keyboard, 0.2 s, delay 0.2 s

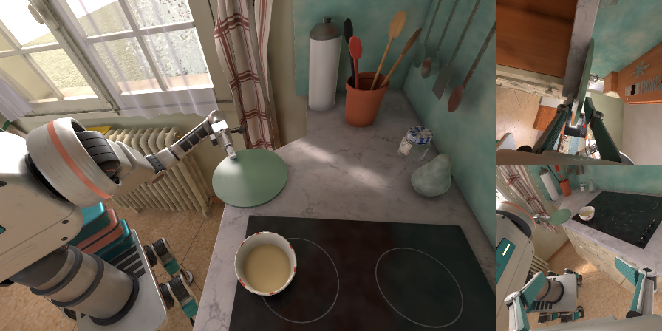R -503 272 -117, 51 66 55, 66 10 -74, 144. L -151 558 581, 34 0 -94, 0 -100 0, 24. Camera 556, -12 71 69, 99 17 0

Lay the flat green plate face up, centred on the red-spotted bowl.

L> x24
